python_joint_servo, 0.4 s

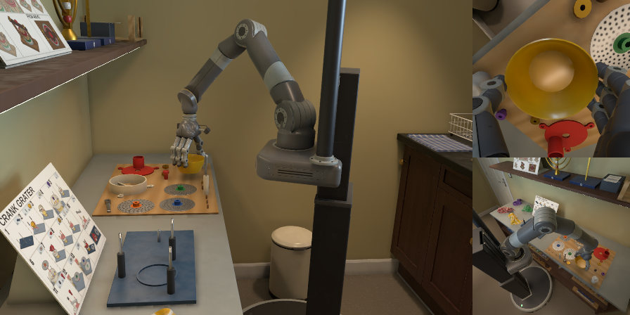R joints 43 41 20 101 -32 49 -101, 554 -262 102, 0 0 -100, 26 97 0, 132, tips 0 -79 177, 30 71 178, 0 76 178, -30 69 179. Torso joints 790. Base. Camera -135 1534 672, 24 -93 -28, -96 -26 3
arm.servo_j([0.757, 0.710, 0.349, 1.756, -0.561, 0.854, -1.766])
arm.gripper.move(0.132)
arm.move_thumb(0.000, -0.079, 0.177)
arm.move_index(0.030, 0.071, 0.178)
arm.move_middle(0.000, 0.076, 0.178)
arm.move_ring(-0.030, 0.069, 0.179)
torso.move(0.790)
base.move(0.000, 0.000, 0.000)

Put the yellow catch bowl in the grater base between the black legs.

arm.servo_j([0.639, 0.581, 0.364, 1.941, -0.531, 0.789, -1.571])
arm.gripper.move(0.117)
arm.move_thumb(0.000, -0.070, 0.179)
arm.move_index(0.030, 0.066, 0.180)
arm.move_middle(0.000, 0.066, 0.180)
arm.move_ring(-0.030, 0.066, 0.179)
